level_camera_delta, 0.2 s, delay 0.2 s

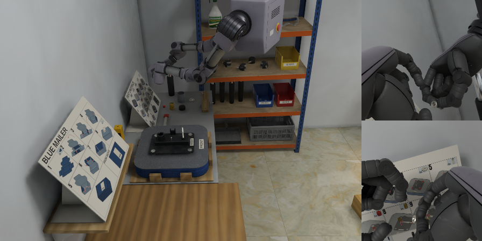R -210 880 2019, -27 69 -67, -87 11 47, 0, tips 15 38 108, 21 51 110, 5 45 63, -12 43 56, -28 40 51. L -215 853 1997, 5 70 72, 45 62 -64, 20, tips 16 -22 108, 23 -71 110, 5 -43 74, -11 -40 66, -27 -38 60. Base. Camera 1143, -4 52 85, 100 7 0

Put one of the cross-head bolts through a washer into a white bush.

R501500500t501506497i499493495m500500500r500500500l500500500 L504504503505489510501t500500500i500501500m500500500r500500499l500501499 B500500500
